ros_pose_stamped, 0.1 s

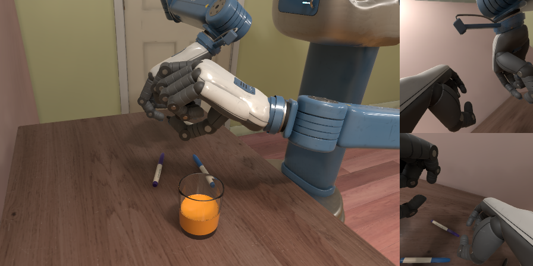R 717 183 102, 7 13 -99, 87 -49 0, 16, tips 24 41 155, 24 93 156, 9 62 105, -14 57 94, -30 56 84. L 792 305 183, 66 -53 -53, -44 30 -85, 16, tips 24 -40 154, 25 -93 157, 8 -62 105, -14 -57 93, -30 -56 84. Camera 983 772 394, -46 -77 -44, -87 49 6
right_pose: {position: {x: 0.7168, y: 0.1833, z: 0.1015}, orientation: {x: -0.860, y: -0.505, z: -0.065, w: 0.040}}
right_gripper: {position: 0.0155}
right_thumb: {thumb_x: 0.0245, thumb_y: 0.0405, thumb_z: 0.1551}
right_index: {index_x: 0.0244, index_y: 0.0929, index_z: 0.1561}
right_middle: {middle_x: 0.0092, middle_y: 0.0618, middle_z: 0.1048}
right_ring: {ring_x: -0.0140, ring_y: 0.0574, ring_z: 0.0937}
right_little: {little_x: -0.0303, little_y: 0.0558, little_z: 0.0842}
left_pose: {position: {x: 0.7919, y: 0.3048, z: 0.1826}, orientation: {x: -0.395, y: 0.781, z: -0.441, w: 0.197}}
left_gripper: {position: 0.0157}
left_thumb: {thumb_x: 0.0245, thumb_y: -0.0405, thumb_z: 0.1543}
left_index: {index_x: 0.0245, index_y: -0.0929, index_z: 0.1569}
left_middle: {middle_x: 0.0084, middle_y: -0.0621, middle_z: 0.1054}
left_ring: {ring_x: -0.0140, ring_y: -0.0567, ring_z: 0.0935}
left_little: {little_x: -0.0302, little_y: -0.0555, little_z: 0.0844}

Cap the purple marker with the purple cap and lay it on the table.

right_pose: {position: {x: 0.7170, y: 0.1830, z: 0.1015}, orientation: {x: -0.860, y: -0.505, z: -0.065, w: 0.040}}
right_gripper: {position: 0.0157}
right_thumb: {thumb_x: 0.0246, thumb_y: 0.0406, thumb_z: 0.1551}
right_index: {index_x: 0.0244, index_y: 0.0927, index_z: 0.1560}
right_middle: {middle_x: 0.0092, middle_y: 0.0619, middle_z: 0.1050}
right_ring: {ring_x: -0.0141, ring_y: 0.0572, ring_z: 0.0935}
right_little: {little_x: -0.0300, little_y: 0.0563, little_z: 0.0837}
left_pose: {position: {x: 0.7853, y: 0.3156, z: 0.2053}, orientation: {x: -0.395, y: 0.781, z: -0.442, w: 0.196}}
left_gripper: {position: 0.0162}
left_thumb: {thumb_x: 0.0244, thumb_y: -0.0404, thumb_z: 0.1543}
left_index: {index_x: 0.0244, index_y: -0.0927, index_z: 0.1568}
left_middle: {middle_x: 0.0083, middle_y: -0.0622, middle_z: 0.1057}
left_ring: {ring_x: -0.0141, ring_y: -0.0567, ring_z: 0.0933}
left_little: {little_x: -0.0299, little_y: -0.0556, little_z: 0.0841}
